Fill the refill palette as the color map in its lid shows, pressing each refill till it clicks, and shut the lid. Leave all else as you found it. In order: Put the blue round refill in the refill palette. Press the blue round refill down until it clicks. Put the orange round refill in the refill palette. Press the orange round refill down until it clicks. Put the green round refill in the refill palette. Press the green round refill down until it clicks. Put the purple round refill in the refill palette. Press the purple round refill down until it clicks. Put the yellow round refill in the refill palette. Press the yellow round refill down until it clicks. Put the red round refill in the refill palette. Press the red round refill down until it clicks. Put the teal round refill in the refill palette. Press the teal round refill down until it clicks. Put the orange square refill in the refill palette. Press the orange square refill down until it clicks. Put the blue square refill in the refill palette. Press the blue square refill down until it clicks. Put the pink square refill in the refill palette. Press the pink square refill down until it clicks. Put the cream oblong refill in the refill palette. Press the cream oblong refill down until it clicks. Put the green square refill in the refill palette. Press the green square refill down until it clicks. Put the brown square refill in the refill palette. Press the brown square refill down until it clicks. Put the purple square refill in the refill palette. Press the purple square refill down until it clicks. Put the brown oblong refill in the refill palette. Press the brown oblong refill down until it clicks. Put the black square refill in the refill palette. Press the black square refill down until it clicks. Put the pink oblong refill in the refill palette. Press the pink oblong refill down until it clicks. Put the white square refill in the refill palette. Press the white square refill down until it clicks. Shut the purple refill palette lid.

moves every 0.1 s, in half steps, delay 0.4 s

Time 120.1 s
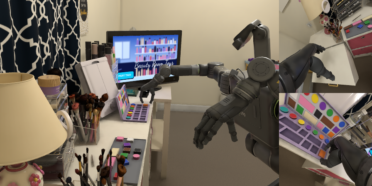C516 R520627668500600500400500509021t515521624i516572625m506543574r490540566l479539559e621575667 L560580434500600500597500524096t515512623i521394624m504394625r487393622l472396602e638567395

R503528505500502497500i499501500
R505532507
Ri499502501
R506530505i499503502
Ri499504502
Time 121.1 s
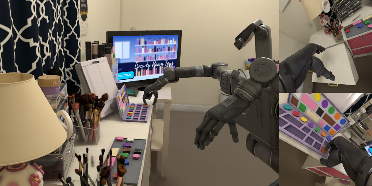C516 R523630668496600500401496509020t515521624i515570625m506543574r490540566l479539559e626575666 L561580433500600500597500524096t515512623i521394624m504394625r487393622l472396602e639567395

R490442463i499501500e491502501
R486454429502498499500i500498499e484502502
R482478400500496500500i500497499e470498502
R480496386499494498500e460498502
R479496387500492500500
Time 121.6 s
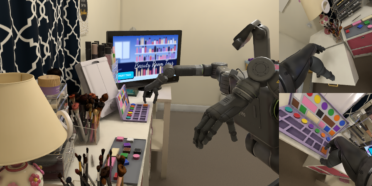C516 R523625666500600500400500510023t515521624i515575627m506543574r490540566l479539559e626575666 L560580434500600500597500524096t515512623i521394624m504394625r487393622l472396602e638567395

R480500386500488500500i500499500
R480498386500486500500
R480498386499486498500
R479498387500486500500
R480498386500486500500
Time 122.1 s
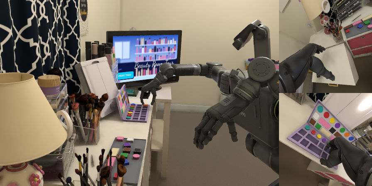C516 R519621642500600500400500506022t515521624i515573626m506544574r490540566l479539559e618575667 L560580434500600500597500524096t515512623i521394624m504394625r487393622l472396602e638567395

R480498386500484500500
R480498386498484501500
R480498386498486501500
R480498386500486500500e405496457
R481498388500486500500
